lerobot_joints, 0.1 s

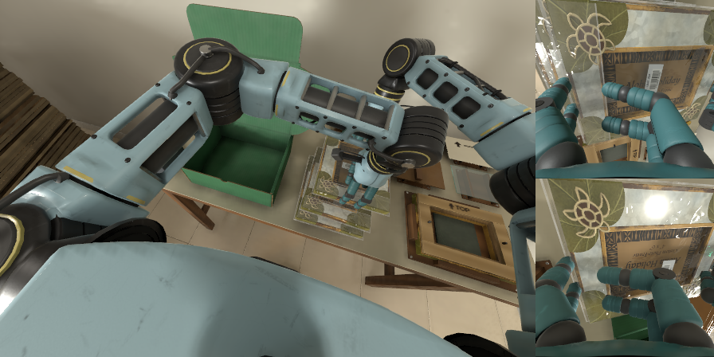R joints 87 22 -84 64 96 -104 -136, 525 -130 134, -27 0 -96, -96 2 27, 32, tips 19 -65 129, 19 -17 103, -19 -17 103, -19 -66 129. L joints 97 -6 -96 88 -98 84 93, 412 -128 133, 27 -1 -96, 96 -2 27, 36, tips 19 -16 115, 19 -68 128, -19 -68 128, -19 -17 103. Torso joints 678. Base. Camera 118 19 541, 47 16 -87, 31 -95 0
{"right_j1.pos": 87.1, "right_j2.pos": 21.6, "right_j3.pos": -84.4, "right_j4.pos": 63.5, "right_j5.pos": 96.1, "right_j6.pos": -104.0, "right_j7.pos": -135.7, "right_grip.pos": 28, "right_thumb_x.pos": 18.6, "right_thumb_y.pos": -65.3, "right_thumb_z.pos": 128.9, "right_index_x.pos": 18.6, "right_index_y.pos": -17.4, "right_index_z.pos": 102.5, "right_middle_x.pos": -18.6, "right_middle_y.pos": -17.4, "right_middle_z.pos": 102.6, "right_ring_x.pos": -18.6, "right_ring_y.pos": -65.7, "right_ring_z.pos": 128.6, "left_j1.pos": 97.1, "left_j2.pos": -6.2, "left_j3.pos": -95.8, "left_j4.pos": 87.7, "left_j5.pos": -98.3, "left_j6.pos": 84.4, "left_j7.pos": 93.2, "left_grip.pos": 32, "left_thumb_x.pos": 18.6, "left_thumb_y.pos": -15.9, "left_thumb_z.pos": 114.9, "left_index_x.pos": 18.6, "left_index_y.pos": -67.9, "left_index_z.pos": 127.5, "left_middle_x.pos": -18.6, "left_middle_y.pos": -67.8, "left_middle_z.pos": 127.6, "left_ring_x.pos": -18.6, "left_ring_y.pos": -17.4, "left_ring_z.pos": 102.7, "t1.pos": 677.9, "forward.pos": 0.0, "left.pos": 0.0, "turn_left.pos": 0.0}

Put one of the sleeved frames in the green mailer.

{"right_j1.pos": 89.1, "right_j2.pos": 21.4, "right_j3.pos": -85.0, "right_j4.pos": 63.4, "right_j5.pos": 98.1, "right_j6.pos": -105.3, "right_j7.pos": -135.3, "right_grip.pos": 15, "right_thumb_x.pos": 18.6, "right_thumb_y.pos": -57.5, "right_thumb_z.pos": 131.3, "right_index_x.pos": 18.6, "right_index_y.pos": -17.4, "right_index_z.pos": 102.5, "right_middle_x.pos": -18.6, "right_middle_y.pos": -17.4, "right_middle_z.pos": 102.5, "right_ring_x.pos": -18.6, "right_ring_y.pos": -57.3, "right_ring_z.pos": 131.2, "left_j1.pos": 98.4, "left_j2.pos": -6.1, "left_j3.pos": -94.4, "left_j4.pos": 86.9, "left_j5.pos": -97.3, "left_j6.pos": 85.7, "left_j7.pos": 92.4, "left_grip.pos": 19, "left_thumb_x.pos": 18.6, "left_thumb_y.pos": -16.0, "left_thumb_z.pos": 114.7, "left_index_x.pos": 18.6, "left_index_y.pos": -57.7, "left_index_z.pos": 131.2, "left_middle_x.pos": -18.6, "left_middle_y.pos": -57.7, "left_middle_z.pos": 131.2, "left_ring_x.pos": -18.6, "left_ring_y.pos": -17.6, "left_ring_z.pos": 102.8, "t1.pos": 677.7, "forward.pos": 0.1, "left.pos": 0.2, "turn_left.pos": 0.0}
